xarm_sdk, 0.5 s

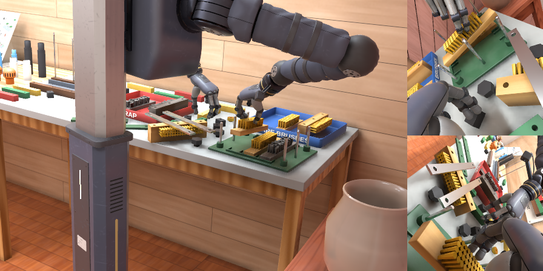R 392 -71 106, 32 18 -93, -21 97 12, 27, tips 15 27 124, 23 70 125, 6 68 125, -10 43 56, -22 42 51. L 410 159 62, 0 1 -100, -22 98 1, 45, tips 15 -17 124, 24 -77 125, 6 -77 125, -10 -41 66, -21 -39 60. Base. Camera -775 -1063 561, 66 68 -32, 73 -68 6
right.set_servo_cartesian([391.8, -71.1, 105.9, 172.9, 20.7, -170.4])
right.set_gripper_position(242)
right.move_thumb(14.5, 26.5, 123.8)
right.move_index(23.3, 70.1, 125.4)
right.move_middle(6.2, 67.6, 125.2)
right.move_ring(-10.4, 42.7, 55.9)
right.move_little(-22.0, 41.9, 50.8)
left.set_servo_cartesian([409.6, 159.2, 62.2, 179.6, -0.2, -167.2])
left.set_gripper_position(401)
left.move_thumb(15.1, -16.8, 124.3)
left.move_index(23.5, -76.6, 125.0)
left.move_middle(6.0, -77.4, 125.0)
left.move_ring(-9.8, -40.7, 65.7)
left.move_little(-21.5, -38.7, 59.9)
base.move(0.0, 0.0, 0.0)

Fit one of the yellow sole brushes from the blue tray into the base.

right.set_servo_cartesian([389.8, -73.9, 75.1, 162.5, 27.6, -175.8])
right.set_gripper_position(112)
right.move_thumb(16.5, 42.9, 119.6)
right.move_index(22.3, 58.1, 122.4)
right.move_middle(6.0, 60.2, 122.8)
right.move_ring(-10.6, 43.0, 55.7)
right.move_little(-21.4, 41.1, 50.6)
left.set_servo_cartesian([409.4, 159.3, 62.3, 179.6, -0.2, -167.2])
left.set_gripper_position(398)
left.move_thumb(15.2, -16.7, 124.3)
left.move_index(23.5, -77.5, 124.9)
left.move_middle(6.0, -77.5, 124.9)
left.move_ring(-9.9, -40.7, 65.2)
left.move_little(-21.3, -38.7, 60.0)
base.move(0.1, 0.0, 0.0)
